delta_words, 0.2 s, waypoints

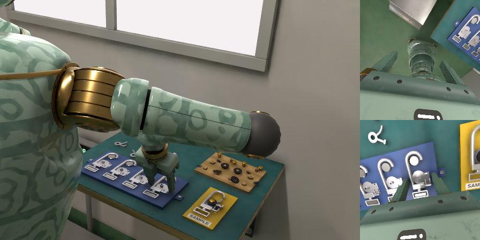R -19 598 838, 14 96 24, 86 0 -50, 59. L -416 430 900, 0 100 0, 98 0 -20, 110. Camera 629, 2 42 91, 100 -6 0

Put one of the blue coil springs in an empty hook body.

R right 2 up 17 away 3 ccw 2 L right 0
